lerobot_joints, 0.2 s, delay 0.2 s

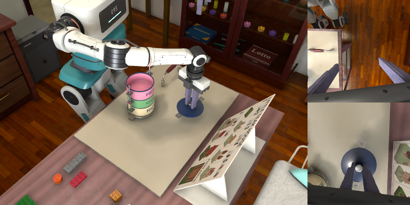R joints 100 14 -113 64 -71 76 -23, 570 -98 88, 0 0 -100, 93 -36 0, 22. L joints 136 57 -116 93 -66 102 -147, 440 350 302, 0 0 -100, 0 100 0, 128. Torso joints 339. Camera 816 -935 1010, -31 61 -73, 89 45 0
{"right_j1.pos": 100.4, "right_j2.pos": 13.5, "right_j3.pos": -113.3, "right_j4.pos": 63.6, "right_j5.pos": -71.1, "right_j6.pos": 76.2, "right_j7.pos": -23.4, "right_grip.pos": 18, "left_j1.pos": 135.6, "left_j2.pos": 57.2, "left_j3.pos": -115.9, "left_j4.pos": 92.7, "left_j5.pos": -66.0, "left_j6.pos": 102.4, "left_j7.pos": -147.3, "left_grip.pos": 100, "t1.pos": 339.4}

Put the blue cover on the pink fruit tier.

{"right_j1.pos": 111.8, "right_j2.pos": 20.4, "right_j3.pos": -111.4, "right_j4.pos": 76.9, "right_j5.pos": -66.9, "right_j6.pos": 82.4, "right_j7.pos": -22.3, "right_grip.pos": 0, "left_j1.pos": 135.6, "left_j2.pos": 57.3, "left_j3.pos": -115.9, "left_j4.pos": 92.8, "left_j5.pos": -66.0, "left_j6.pos": 102.4, "left_j7.pos": -147.3, "left_grip.pos": 100, "t1.pos": 339.6}
